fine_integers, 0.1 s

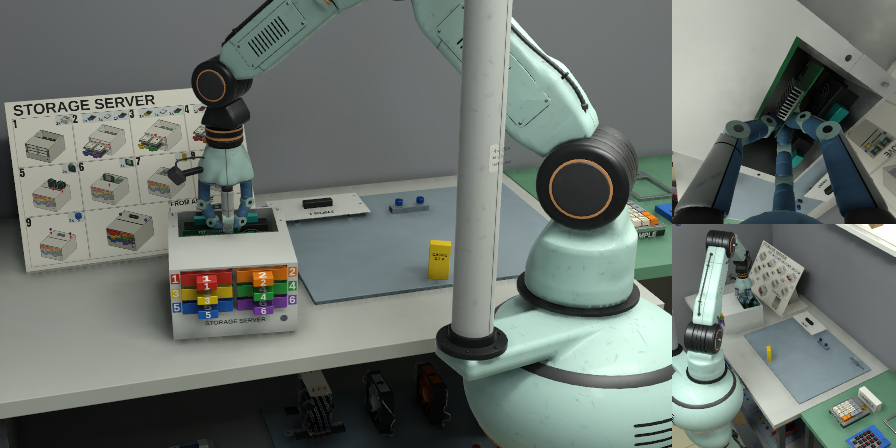R 418 358 119, 0 0 -100, 96 -28 0, 4, tips 0 -10 147, 9 5 148, -8 5 148. Base. Camera -859 803 763, 81 -41 -43, -44 -90 2
41795,35808,11927,-25140,-18773,40,378,0,-979,14736,856,521,14758,-835,524,14795,0,0,0

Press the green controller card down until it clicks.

41777,35822,11897,-25140,-18771,48,0,0,501,13779,-993,-579,13307,1021,-627,13294,-1,-2,0
